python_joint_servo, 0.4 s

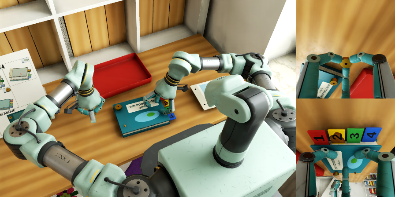R joints 69 35 -74 113 -128 90 85, 459 -49 40, 6 40 -91, -80 56 20, 46, tips 0 -30 133, 27 16 133, -27 15 133. L joints 85 38 -88 95 -129 109 73, 524 198 52, 0 0 -100, 63 77 0, 20, tips 0 19 131, 15 -8 131, -16 -8 131. Torso joints 278. Base. Camera -170 299 977, 56 -28 -78, -45 -89 0
right.servo_j([1.212, 0.607, -1.297, 1.969, -2.236, 1.576, 1.480])
right.gripper.move(0.046)
right.move_thumb(0.000, -0.030, 0.133)
right.move_index(0.027, 0.016, 0.133)
right.move_middle(-0.027, 0.015, 0.133)
left.servo_j([1.478, 0.658, -1.530, 1.662, -2.255, 1.898, 1.278])
left.gripper.move(0.020)
left.move_thumb(0.000, 0.019, 0.131)
left.move_index(0.015, -0.008, 0.131)
left.move_middle(-0.016, -0.008, 0.131)
torso.move(0.278)
base.move(0.000, 0.000, 0.000)

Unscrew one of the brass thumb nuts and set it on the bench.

right.servo_j([1.202, 0.607, -1.298, 1.964, -2.233, 1.569, 1.477])
right.gripper.move(0.048)
right.move_thumb(0.000, -0.033, 0.135)
right.move_index(0.029, 0.015, 0.134)
right.move_middle(-0.027, 0.016, 0.132)
left.servo_j([1.473, 0.653, -1.660, 1.609, -2.179, 1.708, 0.519])
left.gripper.move(0.005)
left.move_thumb(0.000, 0.011, 0.126)
left.move_index(0.005, -0.002, 0.124)
left.move_middle(-0.005, -0.002, 0.123)
base.move(0.000, 0.000, 0.001)
